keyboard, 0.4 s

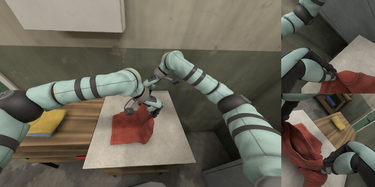R 52 345 363, 3 100 0, -99 3 -12, 0, tips 11 36 105, 19 43 106, 4 44 106. L 67 345 237, 3 100 0, -99 3 -12, 0, tips 13 -35 106, 19 -44 106, 2 -40 105. Base. Head -12 33. Camera 510, 2 68 73, 100 -4 0

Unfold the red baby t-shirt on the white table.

R> d11 f14 w1 L> d12 f14 w2
